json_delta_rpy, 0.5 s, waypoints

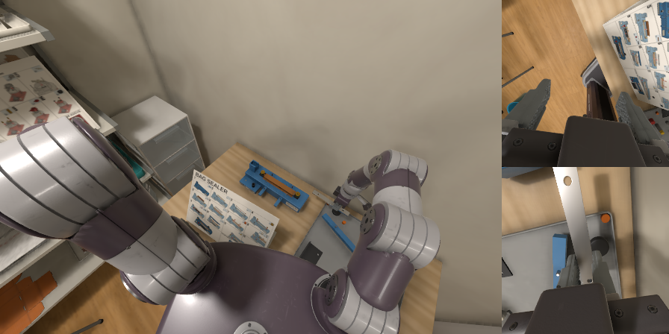R 473 -300 105, 0 -1 -100, 87 -48 0, 21. L 172 411 391, 0 1 -100, 48 -88 -1, 94. Base. Camera 14 17 907, 59 13 -80, 22 -97 0

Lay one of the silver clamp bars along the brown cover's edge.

{"right": {"position": {"x": 66.2, "y": 187.1, "z": 14.0}, "rotation": {"roll": 0.4, "pitch": -0.4, "yaw": 2.7}, "grip": 0.00}, "left": {"position": {"x": 0.0, "y": 1.2, "z": -0.4}, "rotation": {"roll": -0.1, "pitch": 0.0, "yaw": 0.0}}}
